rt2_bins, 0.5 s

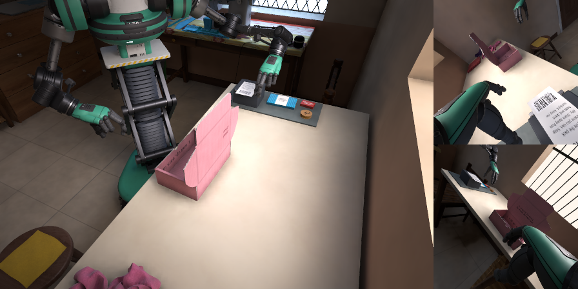R 434 -188 126, 9 24 -97, 41 88 25, 60, tips 15 9 125, 24 84 126, 6 85 126, -10 41 67, -22 40 60. L 403 431 130, 3 -7 -100, -59 81 -7, 96, tips 15 12 123, 24 -106 124, 6 -106 126, -10 -40 66, -21 -39 59. Base. Camera 1226 -164 697, -68 32 -66, 42 91 0

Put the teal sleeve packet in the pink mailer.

0 128 128 128 128 128 128 94 128 128 128 128 128 128 128 128 128 128 128 128 128 128 128 114 214 108 140 132 152 0 128 128 128 128 128 128 128 128 128 128 128 128 128 128 128 128 128 128
